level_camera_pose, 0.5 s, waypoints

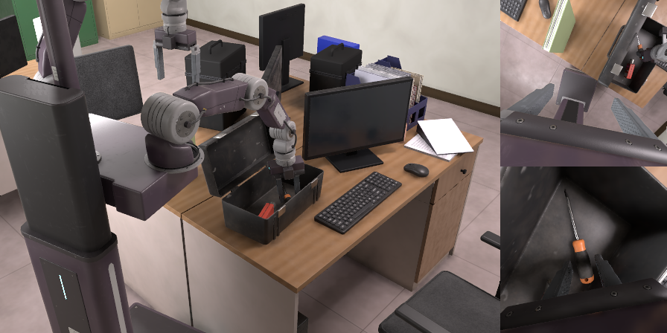R 120 1016 1473, 11 99 2, 98 -11 14, 44. L -221 576 1458, -2 100 -2, 90 1 -43, 110. Camera 1058, -1 52 85, 100 1 0
R530754618511599502598489514044 L445644615498600498590501457110

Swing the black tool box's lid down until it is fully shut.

R521726619506600501600494501064 L428660634487598485598510485110
